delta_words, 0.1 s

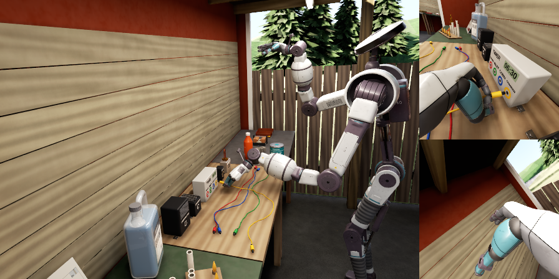R 365 -11 2071, -98 20 3, -2 -25 97, 119, tips 21 -14 152, 30 130 154, 6 130 155. L 44 763 1588, -59 77 24, 38 0 93, 0, tips 24 -46 134, 27 -68 136, 9 -54 83. Base. Camera 1599, -2 28 96, 100 7 0

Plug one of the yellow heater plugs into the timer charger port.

R right 0t500500500 L left 7 away 3 cw 1t501496498i500503499m500500500 B500500500
